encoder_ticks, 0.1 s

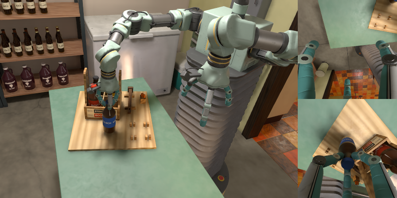R joints 94 20 -105 61 -109 96 -53, 631 -164 186, 0 0 -100, -44 -90 0, 22, tips 0 -18 146, 17 10 146, -16 9 146. L joints 121 36 -106 79 -107 120 -86, 545 245 411, -1 0 -100, 7 -100 0, 142, tips 0 82 147, 71 -41 147, -71 -41 147. Torso joints 485. Base. Camera 1089 536 860, -57 -56 -61, -75 66 8
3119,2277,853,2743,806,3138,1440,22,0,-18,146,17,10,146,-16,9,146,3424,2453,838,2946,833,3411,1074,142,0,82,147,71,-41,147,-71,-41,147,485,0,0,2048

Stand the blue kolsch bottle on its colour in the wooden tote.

3176,2304,840,2777,825,3175,1310,7,0,8,130,-14,-8,122,16,-10,121,3424,2453,838,2948,833,3411,1075,142,0,82,147,71,-41,147,-71,-41,147,486,0,0,2048
